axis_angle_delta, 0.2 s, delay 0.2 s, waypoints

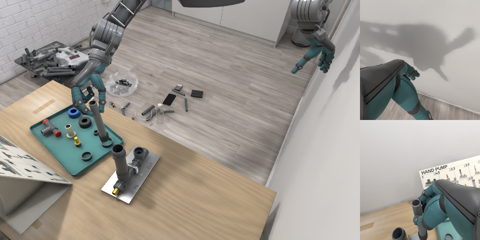R 531 -559 281, 66 13 -74, 19 -98 0, 14, tips 15 33 124, 24 63 125, 6 62 125, -10 42 56. L 556 128 316, -3 -6 -100, -8 -100 6, 96, tips 15 12 123, 21 -106 124, 4 -106 125, -13 -107 122. Base. Camera 1078 -514 766, -66 25 -71, 31 95 5

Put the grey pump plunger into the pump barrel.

right position: 5.7 4.5 4.5; rotation: -0.34 -0.15 0.93 0.4; gripper: 0.1; thumb: 0.1 1.4 -0.5; index: -0.1 -0.7 -0.2; middle: 0.0 -0.7 -0.3; ring: 0.0 -0.1 0.0
left position: 0.1 0.0 0.0
base: 0.0 0.0 0.0
